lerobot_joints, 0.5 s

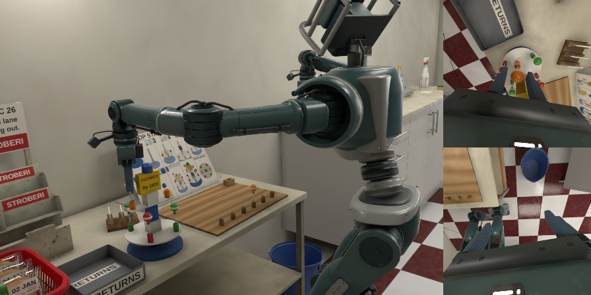R joints 142 89 -117 124 -75 110 -143, 307 -383 318, 0 0 -100, 0 -100 0, 110. L joints 92 57 -89 70 -91 93 58, 535 432 219, 1 2 -100, 70 -71 -1, 40. Torso joints 390. Base. Camera -250 1166 565, 52 -82 -24, -85 -53 -6
{"right_j1.pos": 141.7, "right_j2.pos": 88.6, "right_j3.pos": -116.9, "right_j4.pos": 123.7, "right_j5.pos": -74.7, "right_j6.pos": 109.8, "right_j7.pos": -142.5, "right_grip.pos": 100, "left_j1.pos": 92.0, "left_j2.pos": 56.7, "left_j3.pos": -88.9, "left_j4.pos": 69.9, "left_j5.pos": -91.2, "left_j6.pos": 92.6, "left_j7.pos": 58.0, "left_grip.pos": 36, "t1.pos": 389.9, "forward.pos": 0.0, "left.pos": 0.0, "turn_left.pos": 0.0}

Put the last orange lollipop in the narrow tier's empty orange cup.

{"right_j1.pos": 141.7, "right_j2.pos": 88.7, "right_j3.pos": -116.9, "right_j4.pos": 123.7, "right_j5.pos": -74.7, "right_j6.pos": 109.8, "right_j7.pos": -142.6, "right_grip.pos": 100, "left_j1.pos": 93.1, "left_j2.pos": 56.6, "left_j3.pos": -88.6, "left_j4.pos": 69.8, "left_j5.pos": -91.1, "left_j6.pos": 94.0, "left_j7.pos": 57.9, "left_grip.pos": 36, "t1.pos": 390.0, "forward.pos": 0.0, "left.pos": 0.1, "turn_left.pos": 0.0}
